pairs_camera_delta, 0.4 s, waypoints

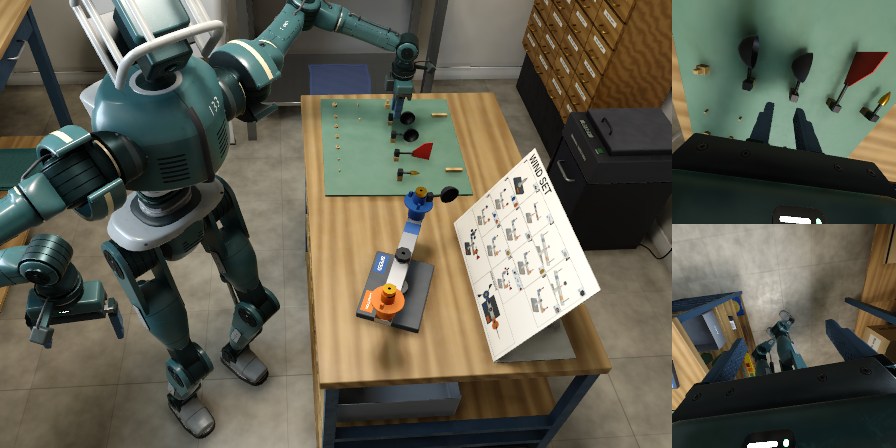R -440 194 1043, -4 68 73, -98 11 -16, 110. L 178 -336 1769, -7 68 73, 9 73 -68, 28. Base. Camera 1182, 4 -67 -74

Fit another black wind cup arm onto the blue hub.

R: position x=+0 y=+0 z=+0 rotation rx=+0.0 ry=+0.1 rz=-0.4 | L: position x=-7 y=-31 z=+59 rotation rx=+0.5 ry=+1.3 rz=+2.1 | base forward=+0 left=+0 turn_left=+0.0
